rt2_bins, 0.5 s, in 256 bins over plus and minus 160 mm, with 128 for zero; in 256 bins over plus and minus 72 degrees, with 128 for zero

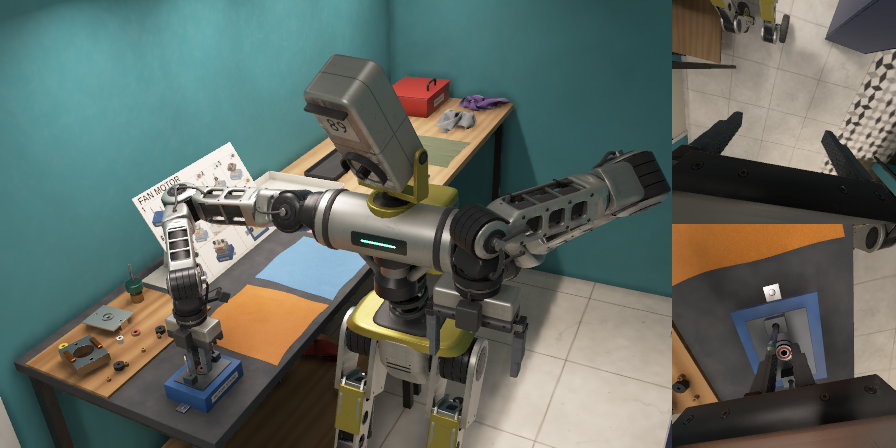R 301 -339 60, 0 0 -100, 1 100 0, 20. L 364 270 335, 0 0 -100, 0 100 0, 110. Base. Camera 1102 480 970, -76 -44 -47, -47 88 -7

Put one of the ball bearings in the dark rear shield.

0 128 128 131 128 128 128 222 128 128 128 128 128 128 0 128 128 128
